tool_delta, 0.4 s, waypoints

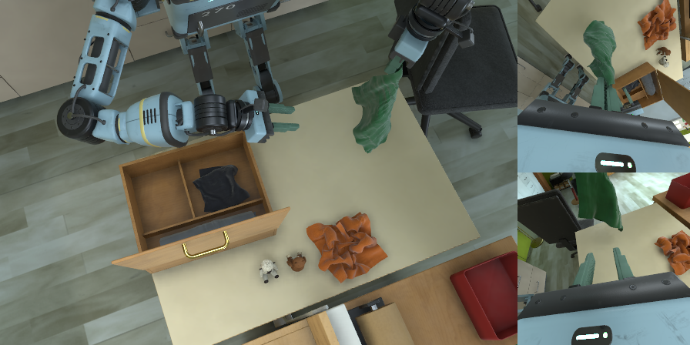R 86 990 492, 86 47 18, 21 0 -98, 34. L 287 833 536, -18 98 -7, -47 -15 -87, 2. Base. Camera 2017, 1 94 34, 100 -1 0

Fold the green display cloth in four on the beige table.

R500500499 L500500500500501447498 B500500500
